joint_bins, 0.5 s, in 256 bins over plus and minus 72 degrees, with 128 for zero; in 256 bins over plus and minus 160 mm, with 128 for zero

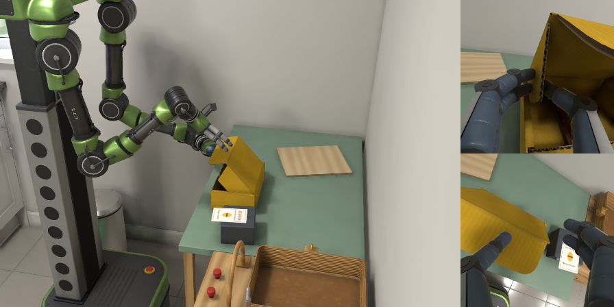R joints -21 3 127 26 -97 71, 536 -29 1045, 73 5 -68, 42 -82 38, 70, tips 0 -44 145, 12 43 147, -12 43 147. L joints 6 -14 91 100 -56 -12, 562 144 915, 99 -15 -4, -15 -99 7, 0, tips 0 5 141, 12 -10 144, -12 -12 145. Torso joints 666. Base. Camera 885 -1588 1905, -18 85 -49, 98 21 1

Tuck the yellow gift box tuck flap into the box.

107 141 110 115 123 136 160 128 127 128 128 129 128 128 130 128 128 128 128 128 128 128 0 128 128 128 128 128 128 128 128 128 128 128 128 128
